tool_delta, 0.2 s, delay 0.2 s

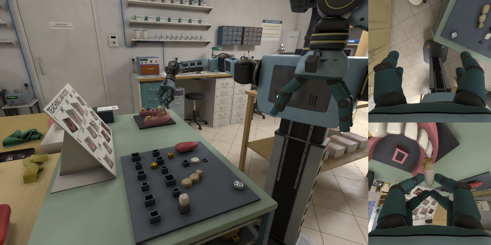R -118 293 1039, -26 80 -55, 90 -1 -44, 14, tips 19 -15 131, 19 15 131, -19 7 128, -19 -7 128. L 275 138 392, 0 100 0, -69 0 72, 112, tips 19 66 131, 19 -66 131, -19 -66 131, -19 66 131. Base. Camera 418, 0 37 93, 100 0 0

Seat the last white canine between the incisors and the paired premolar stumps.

R522500530500500500487t500508497i500488495m500498499r500502499 L500500500500500500500 B500500500
